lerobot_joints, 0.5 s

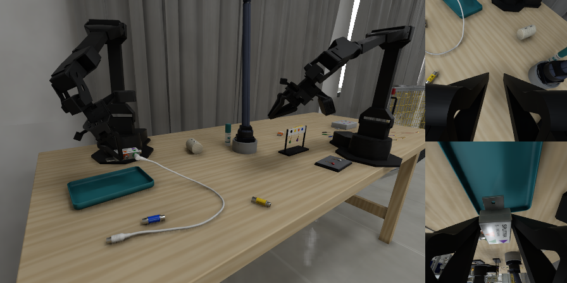R joints 3 -5 126 24 73 -127, 308 -378 95, -21 38 -90, -87 -49 -1, 35. L joints 59 0 107 38 48 123, 205 43 183, -16 -63 -76, -99 14 9, 19. Camera 837 -145 294, -96 2 -29, 1 100 2
{"right_j1.pos": 2.9, "right_j2.pos": -5.1, "right_j3.pos": 125.8, "right_j4.pos": 24.0, "right_j5.pos": 72.5, "right_j6.pos": -126.8, "right_grip.pos": 54, "left_j1.pos": 59.4, "left_j2.pos": 0.1, "left_j3.pos": 107.5, "left_j4.pos": 38.1, "left_j5.pos": 47.7, "left_j6.pos": 123.1, "left_grip.pos": 29}

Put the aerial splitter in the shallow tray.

{"right_j1.pos": -5.3, "right_j2.pos": 6.4, "right_j3.pos": 124.0, "right_j4.pos": 21.4, "right_j5.pos": 68.3, "right_j6.pos": -141.4, "right_grip.pos": 46, "left_j1.pos": 59.4, "left_j2.pos": 0.1, "left_j3.pos": 107.5, "left_j4.pos": 38.1, "left_j5.pos": 47.7, "left_j6.pos": 123.1, "left_grip.pos": 29}
